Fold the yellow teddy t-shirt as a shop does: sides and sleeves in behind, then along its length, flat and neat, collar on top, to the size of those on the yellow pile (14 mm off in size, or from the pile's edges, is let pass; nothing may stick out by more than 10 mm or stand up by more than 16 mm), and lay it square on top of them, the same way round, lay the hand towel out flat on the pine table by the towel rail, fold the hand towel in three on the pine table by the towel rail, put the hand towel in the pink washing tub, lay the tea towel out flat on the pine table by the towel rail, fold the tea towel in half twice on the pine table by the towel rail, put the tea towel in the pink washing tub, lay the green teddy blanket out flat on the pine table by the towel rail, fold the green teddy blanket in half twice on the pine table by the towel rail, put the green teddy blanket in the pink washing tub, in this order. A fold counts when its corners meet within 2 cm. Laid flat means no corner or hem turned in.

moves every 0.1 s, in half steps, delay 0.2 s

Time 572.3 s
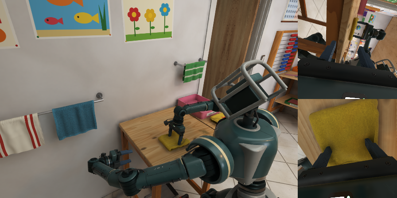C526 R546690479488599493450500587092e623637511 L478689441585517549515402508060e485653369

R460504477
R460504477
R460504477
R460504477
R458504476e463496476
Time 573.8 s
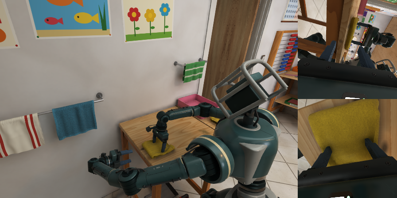C526 R517690463489599493450500587092e595637491 L478689441585517549515402508060e485652369

R462502478
R476502485500500503500
hold
hold
hold
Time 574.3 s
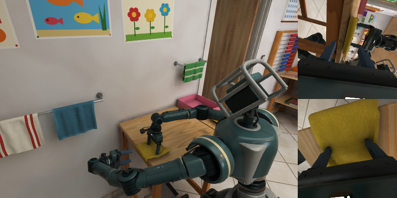C526 R509690458488599493450500587092e588636482 L478689440585517549515402508060e485652369

hold
L514502508501500498497
L526504516502500497494e505518489
L532506518e506522487
L532506520500500497500e508520489
L532504520501500496500e509518491
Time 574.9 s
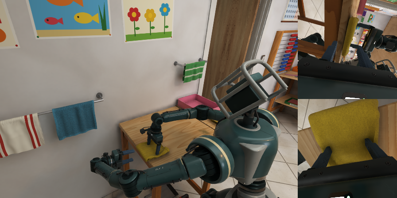C526 R509690458488599493450500587092e588637482 L481689443586516549514401507054e485654368

L532504518502500497496e507520493
L527504514e506512492
L524502515e506512495
L522500513e506512495
L522500513500500500496e506510495
